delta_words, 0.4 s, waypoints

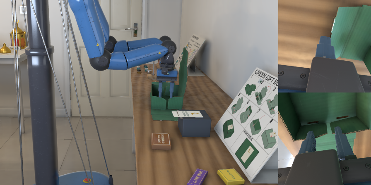R 137 426 1512, -1 100 -1, 100 1 -2, 41. L 154 443 1881, 1 100 1, -3 1 -100, 0. Base. Camera 1304, 1 27 96, 100 -2 0

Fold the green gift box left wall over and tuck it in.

R right 3 down 12 near 1 tipright 1 close 1 L right 2 down 5 away 15 tipnear 1 B500500499
